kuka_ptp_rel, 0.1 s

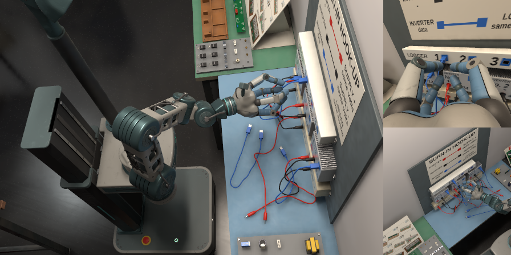R joints 56 -114 0 139 47 -31 172, 570 115 320, 94 32 -10, 14 -66 -74, 29, tips 0 -25 156, 22 0 155, 0 22 155, -23 0 155. Torso joints 528. Base. Camera 469 -579 1377, -15 48 -87, 99 3 -16

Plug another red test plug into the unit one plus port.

PTP_REL {A1 5.18, A2 -4.53, A3 -2.58, A4 -0.94, A5 -2.77, A6 6.58, A7 -3.07}
GRIP(25.1)
